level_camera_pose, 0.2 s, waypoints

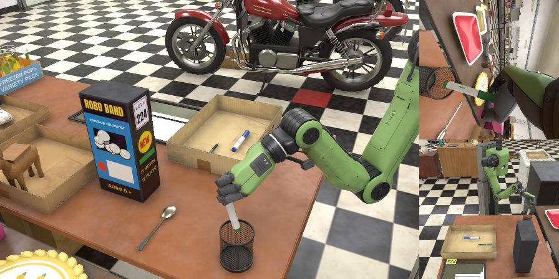R 10 532 622, -70 64 30, -40 -2 -91, 9, tips 17 26 107, 18 57 108, 7 44 66, -10 42 59. Camera 737, -1 54 84, 100 2 0
R503633405430564530460498409009t500500500i500500500m500500500r500500500

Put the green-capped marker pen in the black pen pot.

R504641404428563529461498408006t500501498i500496498
